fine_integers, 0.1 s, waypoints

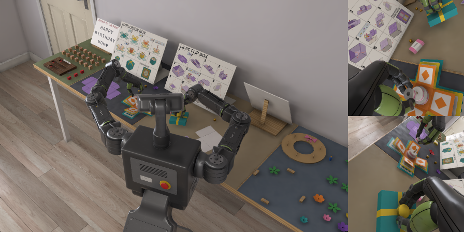R 519 124 81, 1 0 -100, 35 94 0, 20, tips 15 28 124, 24 63 125, 6 64 125, -10 43 56, -22 42 51. L 582 421 95, 1 -1 -100, -52 85 -1, 15, tips 15 -32 124, 24 -63 125, 7 -61 125, -10 -43 56, -22 -42 51. Base. Camera -935 -443 1340, 72 29 -63, 37 -93 -1
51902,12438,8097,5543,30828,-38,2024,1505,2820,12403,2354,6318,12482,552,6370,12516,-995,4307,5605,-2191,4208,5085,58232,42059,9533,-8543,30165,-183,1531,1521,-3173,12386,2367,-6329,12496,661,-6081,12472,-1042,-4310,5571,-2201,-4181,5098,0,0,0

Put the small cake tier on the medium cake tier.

51976,12445,8053,5542,30835,-42,628,1706,4845,11758,2199,5339,12182,533,5380,12069,-1006,4331,5600,-2079,4034,5221,58804,41591,8821,-8389,30233,-96,114,1618,-4465,12014,2254,-5630,12296,632,-5495,12215,-1063,-4344,5546,-2159,-4177,5098,6,8,0
